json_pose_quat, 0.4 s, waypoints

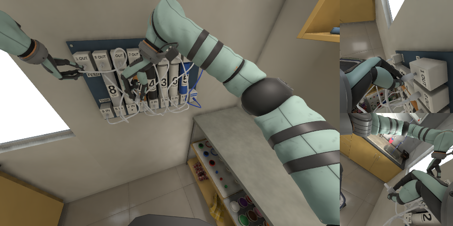R 382 127 1319, -8 -2 -100, -23 97 0, 3, tips 14 28 105, 13 49 105, 6 38 53. L 507 381 1356, 86 -42 -28, 12 -37 92, 0, tips 11 -31 105, 18 -46 106, 3 -41 104. Base. Head 4 38. Camera 92 8 1502, 77 5 -64, 7 -100 0
{"right": {"position": [0.382, 0.127, 1.319], "rotation": [0.041, 0.118, -0.992, 0.003], "gripper": 0.003, "thumb": [0.014, 0.028, 0.105], "index": [0.013, 0.049, 0.105], "middle": [0.006, 0.038, 0.053]}, "left": {"position": [0.507, 0.381, 1.356], "rotation": [0.456, 0.733, 0.323, 0.387], "gripper": 0.000, "thumb": [0.011, -0.031, 0.105], "index": [0.018, -0.046, 0.106], "middle": [0.003, -0.041, 0.104]}, "base": [0.000, 0.000, 0.000], "head": [0.069, 0.662]}

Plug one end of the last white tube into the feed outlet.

{"right": {"position": [0.381, 0.127, 1.319], "rotation": [0.042, 0.113, -0.993, 0.003], "gripper": 0.000, "thumb": [0.015, 0.054, 0.094], "index": [0.018, 0.025, 0.093], "middle": [0.006, 0.038, 0.052]}, "left": {"position": [0.525, 0.388, 1.353], "rotation": [0.456, 0.733, 0.324, 0.387], "thumb": [0.013, -0.040, 0.102], "index": [0.017, -0.038, 0.103], "middle": [0.003, -0.040, 0.104]}, "head": [0.072, 0.669]}
